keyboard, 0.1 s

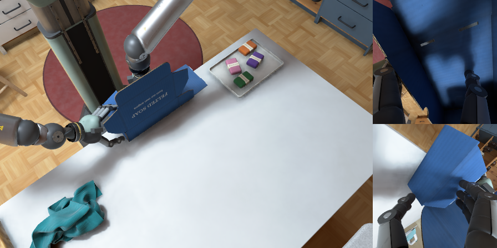R -271 942 514, 64 60 48, -6 -58 81, 86, tips 0 -51 146, 23 57 147, 0 53 147, -23 53 147. L -191 994 679, -3 99 12, 23 12 -97, 126, tips 0 74 146, 23 -76 146, 0 -74 147, -23 -74 146. Base. Camera 1841, -4 88 48, 100 4 0

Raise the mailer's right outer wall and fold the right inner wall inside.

R> w2 e1 j1 x31 thumb 0 9 -1 index 0 -6 0 middle 0 -6 -1 ring 0 -5 0 L> d1 x10
